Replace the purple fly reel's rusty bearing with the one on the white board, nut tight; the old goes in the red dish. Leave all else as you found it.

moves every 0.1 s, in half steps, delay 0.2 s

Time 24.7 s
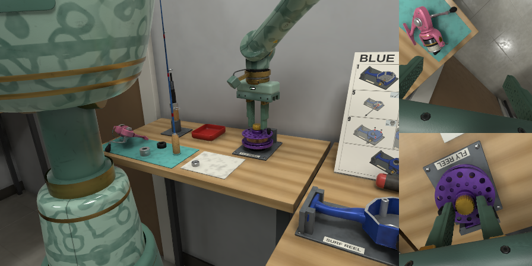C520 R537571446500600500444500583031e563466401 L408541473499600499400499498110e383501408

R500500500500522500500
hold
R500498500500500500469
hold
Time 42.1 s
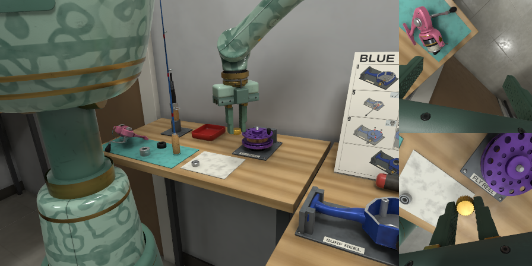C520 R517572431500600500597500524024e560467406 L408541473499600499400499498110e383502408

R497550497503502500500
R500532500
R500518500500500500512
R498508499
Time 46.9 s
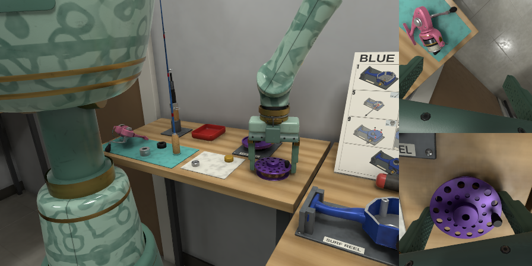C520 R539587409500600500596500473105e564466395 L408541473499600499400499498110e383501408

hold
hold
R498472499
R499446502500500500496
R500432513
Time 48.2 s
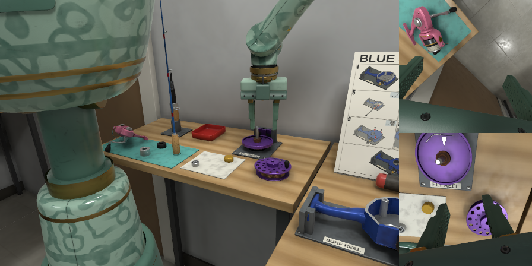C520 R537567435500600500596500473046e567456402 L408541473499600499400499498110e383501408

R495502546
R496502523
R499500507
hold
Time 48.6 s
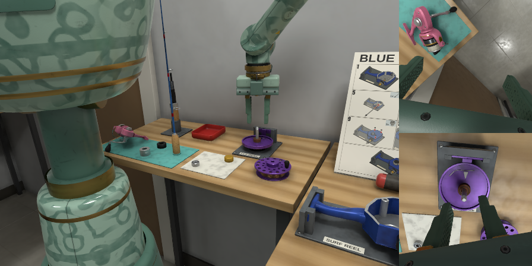C520 R536568446500600500596500474036e564459407 L408541473499600499400499498110e383501408

hold
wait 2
R500500497
hold
hold
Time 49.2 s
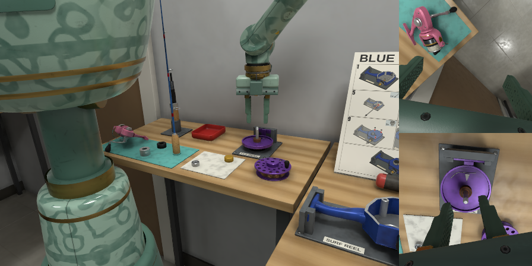C520 R536568446500600500596500474036e564459407 L408541473499600499400499498110e383501408

hold
R498522499
R498544499
R500552500
R500550500
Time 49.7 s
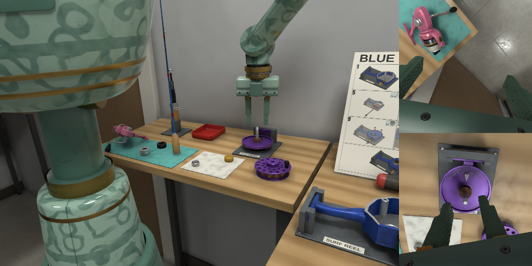C520 R536571446500600500596500474036e562462408 L408541473499600499400499498110e383501408

R498536499
R500520500
R500508500
hold
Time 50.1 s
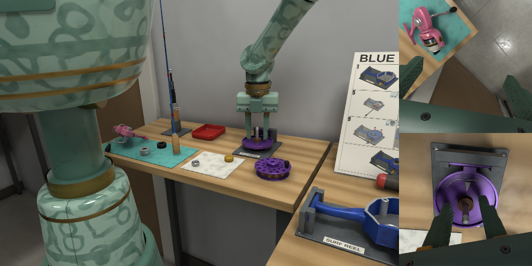C520 R536581446500600500596500474036e559468410 L408541473499600499400499498110e383501408

hold
R500498500500500500464
hold
hold
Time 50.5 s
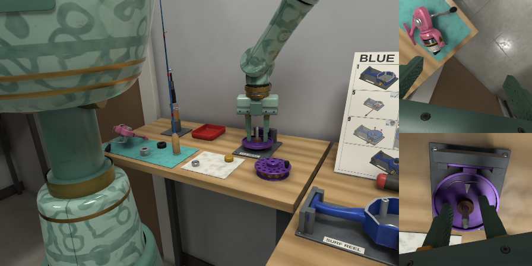C520 R536581446500600500596500474027e558468410 L408541473499600499400499498110e383501408

hold
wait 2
R500472500
R500444500
R498432499
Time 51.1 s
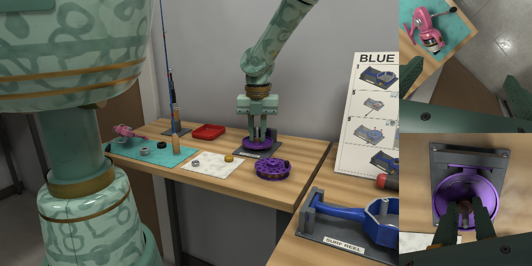C520 R536579446500600500596500474020e560466409 L408541473499600499400499498110e383501408

R493434505500508500500
R474458528500534500500
R450484552500560500500
R436502569497578500500
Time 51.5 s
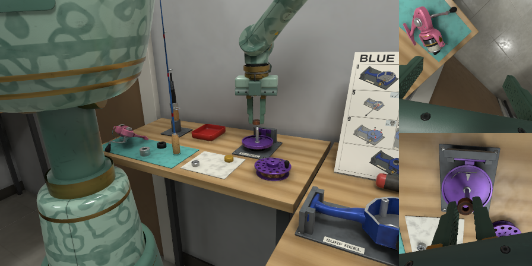C520 R534566449500600501593500463020e564459408 L408541473499600499400499498110e383501408

R430512577498586499500
R427516577500586500500e438542560
R427520577501584498500e431538560
R432530574501566498500
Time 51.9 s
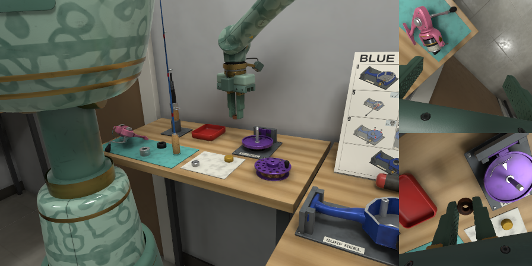C520 R519568465500600500553500415020e553468420 L408541473499600499400499498110e383501408

R437538568500546500500
R452538551500526500500
R466532534503510500500
R483518517503502500500
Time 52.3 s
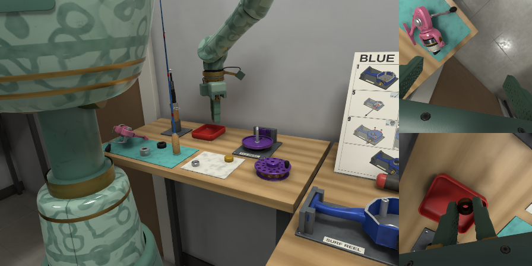C520 R505576479500600499518499402020e535477431 L408541473499600499400499498110e383501408

hold
hold
hold
R494512508500510500500
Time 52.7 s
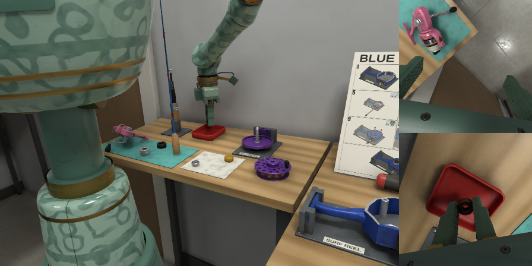C520 R503578482500600500517500401020e530479432 L408541473499600499400499498110e383501408

R487524518500518500500
R490532515500512500500
R496532505
R500524500
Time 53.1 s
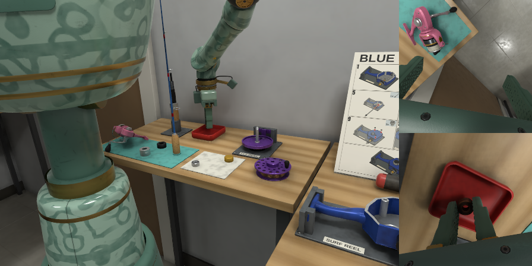C520 R502583484500600499508499400020e523482433 L408541473499600499400499498110e383501408

R501516498501500498510
hold
hold
hold
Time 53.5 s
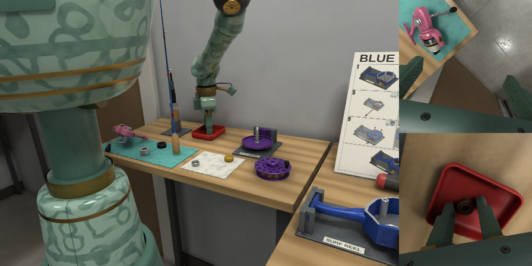C520 R502587484500600500508500400030e518484433 L408541473499600499400499498110e383501408

hold
hold
R500472500
R501444496
R502432476500502500500
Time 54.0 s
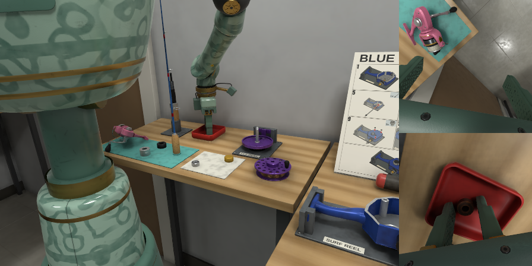C520 R502585484500600500508500400030e521482433 L408541473500600499400500498110e383501408

R503436453499506502503
R504458427499508502500
R505482407499508502500
R506494400499508502500e556486459
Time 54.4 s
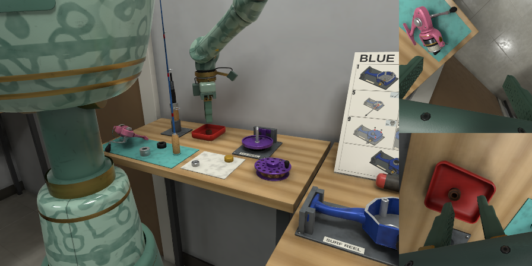C520 R502572475500600501505501400033e539476428 L408541473500600499400500498110e383501408

R505496399498510499500
R505494399498510499500
R505496399499510502503
R498502401499512502500
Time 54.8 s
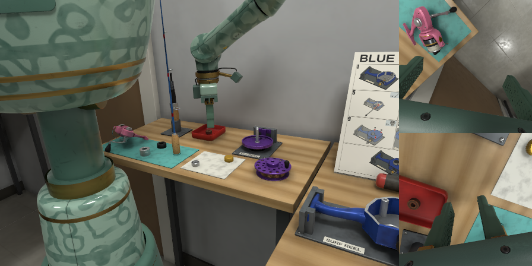C520 R503571453501600501498501400033e550473418 L408541473499600499400499498110e384502408

R488508406499516502500
R470518414500520500500
R459526428498524499500
R459526449498522499500
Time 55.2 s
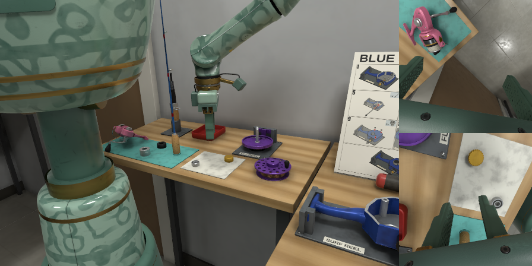C520 R500573432500600501485501401036e554475409 L408541473499600499400499498110e383502408

R466520472500516500500
R481510489
hold
R500500500
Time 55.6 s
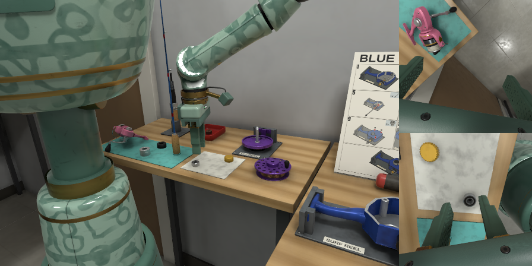C520 R493578425500600500473500404036e549481406 L408541473499600499400499498110e383502408

hold
R500504500
R492524501
R483546501
R489544501
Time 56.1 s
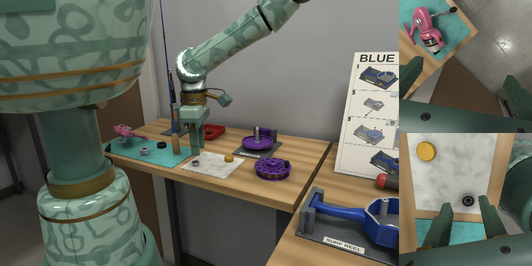C520 R493579425500600500474500404036e548483406 L408541473499600499400499498110e383502408

R496528499
R500514500
R500504500
hold
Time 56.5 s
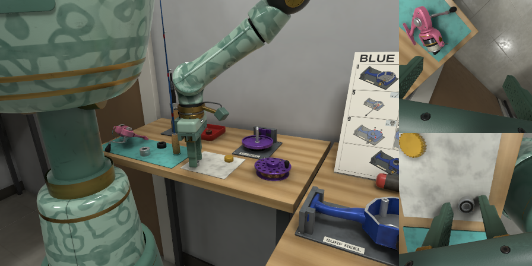C520 R491587425500600500474500403036e544487406 L408541473499600499400499498110e383502408

hold
R500498500500500500464
hold
hold
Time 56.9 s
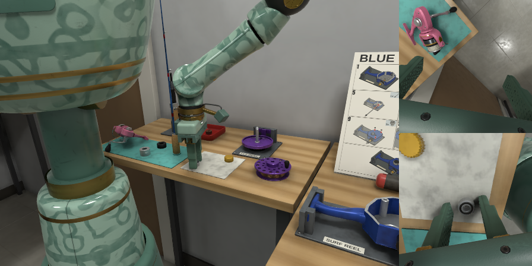C520 R491587425500600500474500403031e544486406 L408541473499600499400499498110e383502408

hold
R500496500
R503472500
R506444502
R525430511
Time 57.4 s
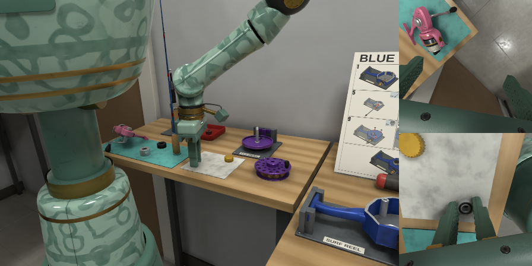C520 R491586425500600500474500403020e545485406 L408541473499600499400499498110e383502408

R548428520
R565432529500488500500
R572442532500472500500
R574462534500446500500
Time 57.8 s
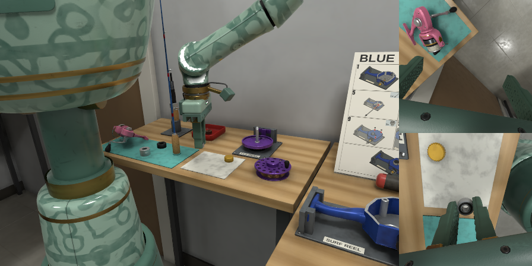C520 R499571428500600500475500403020e556474406 L408541473500600499400499498110e383502408

R571482534500420500500
R569492533500410500500
R568496531500408500500
R566498530500404500500
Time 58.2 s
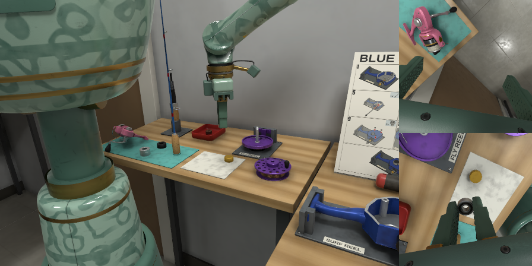C520 R515564436500600500522500402020e563463406 L408541473499600499400499498110e383502408

R565498529501406498500
R563498527501410498500
R556502527500416500500
R538516517500442500500e498496509
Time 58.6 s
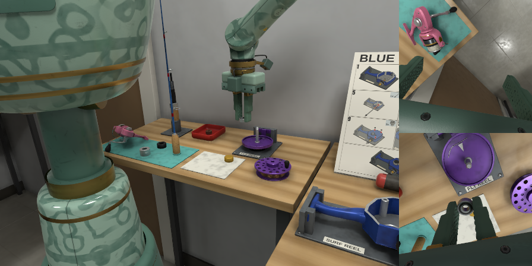C520 R529563443500600500580500440020e565457407 L408541473499600499400499498110e383502408

R519528508502472501500e491508513
R506520502
hold
hold
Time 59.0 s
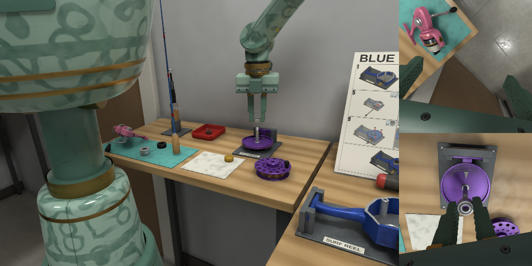C520 R537568446499600500596500473020e564457409 L408541473499600499400499498110e383501408

hold
R500506500
R499514502500498500500
R497516500
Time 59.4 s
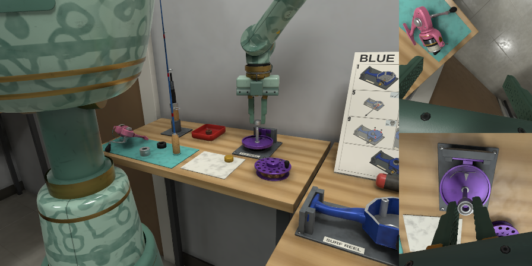C520 R537568446500600500596500473020e564458409 L408541473499600499400499498110e383501408

R498518499
R498534499
R500550500
R500546500
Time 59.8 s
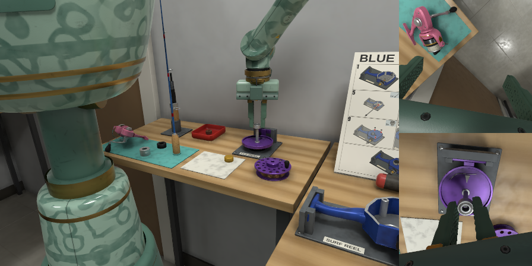C520 R536572446499600500596500474020e562461410 L408541473499600499400499498110e383501408

R500534500
R500518500
hold
hold
